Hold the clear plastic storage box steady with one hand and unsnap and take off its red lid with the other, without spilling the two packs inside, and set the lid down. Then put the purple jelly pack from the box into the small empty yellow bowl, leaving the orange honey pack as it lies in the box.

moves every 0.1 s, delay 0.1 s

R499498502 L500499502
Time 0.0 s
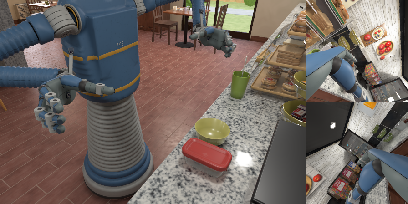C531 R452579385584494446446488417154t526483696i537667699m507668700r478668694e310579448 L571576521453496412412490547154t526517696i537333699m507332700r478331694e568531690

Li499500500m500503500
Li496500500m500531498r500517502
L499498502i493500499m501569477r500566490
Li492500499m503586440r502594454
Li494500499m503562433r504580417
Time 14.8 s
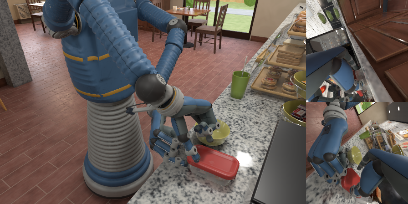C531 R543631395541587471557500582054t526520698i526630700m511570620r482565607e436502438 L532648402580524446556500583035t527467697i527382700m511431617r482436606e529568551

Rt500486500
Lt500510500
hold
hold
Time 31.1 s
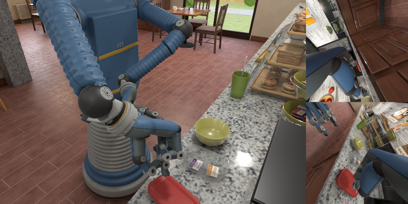C531 R509632368527591468576500565000t535560660i532578699m509565604r482561595e420500432 L496651447579524444558500582076t526495698i526356700m511430620r482435606e538571558

Rt498491511m500500499
Rt498490510
Rt498489510
Rt500487509
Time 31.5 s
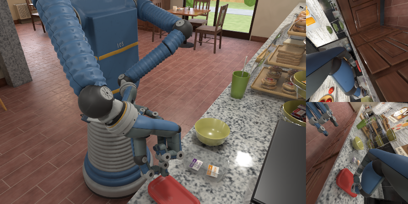C531 R509632368527591468576500565000t532548674i532575698m509565603r482560595e420500432 L496651447579524444558500582076t526495698i526356700m511430620r482435606e538571558

R500497502499501499500t500488508
R502493503499506498500t500491506
R505488504499511496500t500495505
R508483506498518495500t499496504
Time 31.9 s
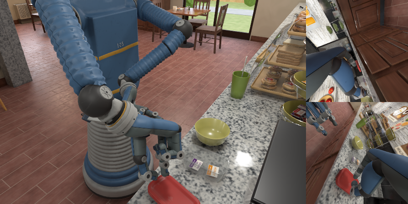C531 R510631368527590467578499563009t532535684i532575698m509565603r482560595e419500432 L496651447579524444558500581076t526495698i526356700m511430620r482435606e538571558

R511479507498524494500t497496504
R513478509498528494500t497495505e472488500
R515478510499529494500t497495505
R517481511500528495500t498494505
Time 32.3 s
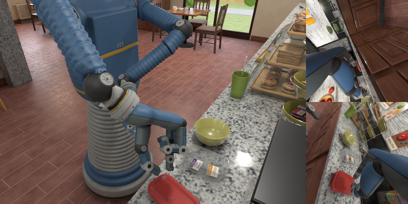C531 R513625369522588458592495540015t529529690i532575698m509565603r482560595e411493434 L496651447579524444558500582076t526495698i526356700m511430620r482435606e538571558

R517485512501526497500t498493504
R519487514502526498500t499493504e464538472
R522488515503527499500t499492504e479541474
R526488516504528499500e505531483
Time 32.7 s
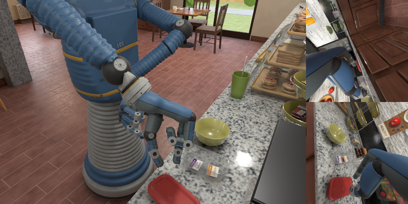C531 R519622372510588454599494509024t527520696i532575698m509565603r482560595e399496430 L496651447579524444558500581076t526495698i526356700m511430620r482435606e538571558

R530488516505529500500t499497501e533515496
R534493520507529501500e555503508
R538497522509528503500e570499516 L500499502
R541503524511527505500e577504519 L500499502
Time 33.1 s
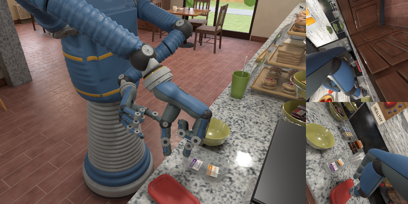C531 R527619377493591460597496475028t526516698i532575698m509565603r482560595e404501427 L496651447579524444558500582076t526495698i526356700m511430620r482435606e538571558

R543506526512524507500e579513519
R541509526512520507500
R536510525511516506500
R526508519508511504500
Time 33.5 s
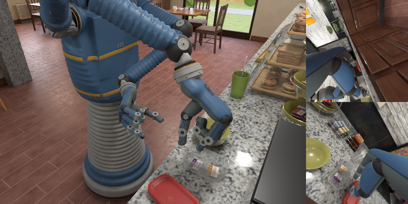C531 R539622385476595478586510450028t526516698i532575698m509565603r482560595e427502434 L496651447579524444558500582076t526495698i526356700m511430620r482435606e538571558

R515503513
hold
hold
hold
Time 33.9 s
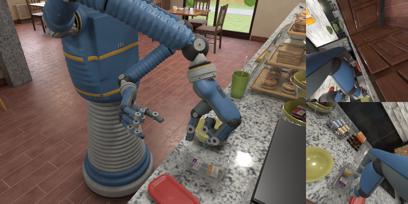C531 R544624389472595485581516444028t526516698i532575698m509565603r482560595e438506437 L496651447579524444558500582076t526495698i526356700m511430620r482435606e538571558

hold
Rt500506500
Rt500496500
Rt500495500
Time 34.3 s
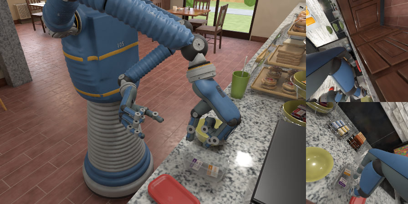C531 R545624389472595485582515444026t526519698i532575698m509565603r482560595e438506437 L496651447579524444558500582076t526495698i526356700m511430620r482435606e538571558

R499498502
hold
hold
hold
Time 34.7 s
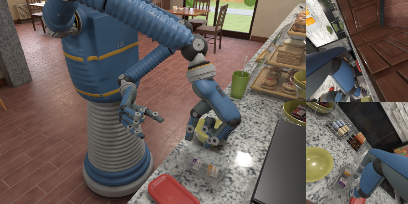C531 R545624389473595485582515444032t526512698i532575698m509565603r482560595e438506437 L496651447579524444558500581076t526495698i526356700m511430620r482435606e538571558

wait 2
R500511500500502500500
R501525499500505501500
R501540498499507501500e526530501
R502546498499507501500e528534501
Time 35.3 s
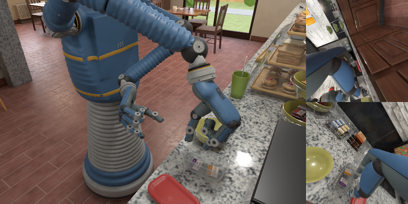C531 R545627389472595486581515443032t526512698i532575698m509565603r482560595e439508437 L496651447579524444558500582076t526495698i526356700m511430620r482435606e538571558

R501544499498505500500e523533500
R500538500
R499528502
R499518502
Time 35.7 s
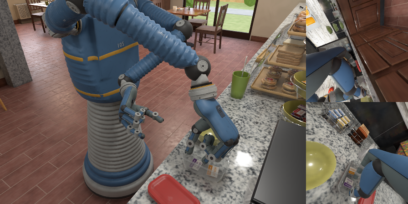C531 R545642388470594487576516437032t526512698i532575698m509565603r482560595e446516438 L496651447579524444558500582076t526495698i526356700m511430620r482435606e538571558

R500510502
R501505501
R502502500
R503501499500500500500
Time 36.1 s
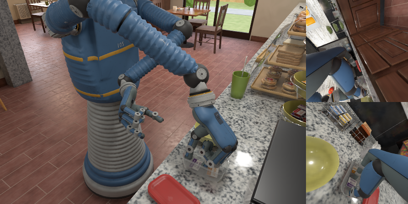C531 R545647388470594486576515437032t526512698i532575698m509565603r482560595e448518438 L496651447579524444558500582076t526495698i526356700m511430620r482435606e538571558

R502502500
R499503502
R497503503498499497500
R495502504496499495500
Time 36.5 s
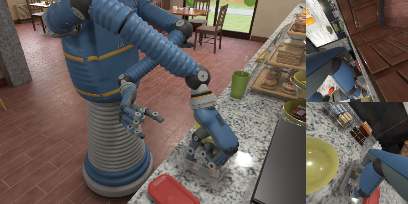C531 R546649387470594487576516437032t526512698i532575698m509565603r482560595e449520438 L496651447579524444558500582076t526495698i526356700m511430620r482435606e538571558

R495500504495498492500
R495500505495497491500
R496500504495497491500t500498501
R496500505495497493500t501500501
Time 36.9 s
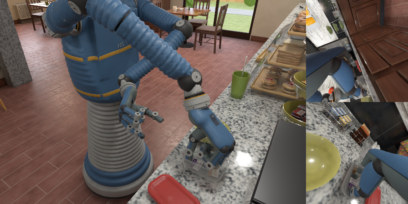C531 R546650388478596481578506438032t526512698i532575698m509565603r482560595e447515438 L496651447579524444558500581076t526495698i526356700m511430620r482435606e538571558

R497499504497498495500t501502501
Rt501500501
Rt501499501
Rt501496500
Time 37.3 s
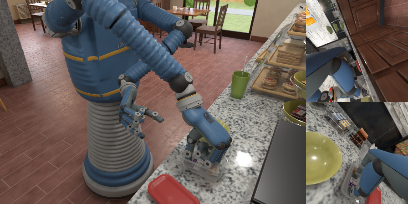C531 R545650388485596477580498440032t526512699i532575698m509565603r482560595e445513438 L496651447579524444558500581076t526495698i526356700m511430620r482435606e538571558

Rt500491499
Rt500487498
Rt502499499
Rt502515500
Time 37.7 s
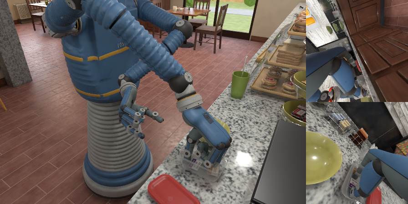C531 R545650388485596477580499440038t526506699i532574698m509565603r482560595e445513438 L496651447579524444558500582076t526495698i526356700m511430620r482435606e538571558

R499499502t500517500i499505502
Rt499514500i499503501
Rt499506500
Rt499502500i500499500
